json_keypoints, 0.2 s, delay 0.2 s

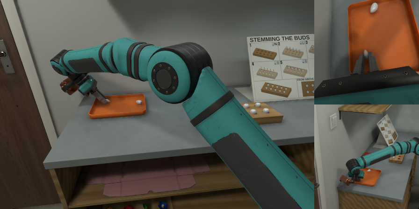R 923 312 810, -13 -56 -82, -97 23 0, 14. Camera 107 411 1155, 82 -37 -43, -42 -91 -3
{"arm": {"points": [938.0, 379.5, 908.3, 939.2, 308.5, 810.1, 905.9, 316.3, 810.1]}}

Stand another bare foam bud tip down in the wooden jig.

{"arm": {"points": [924.1, 359.6, 944.1, 923.0, 291.9, 843.6, 891.0, 300.5, 843.6]}}
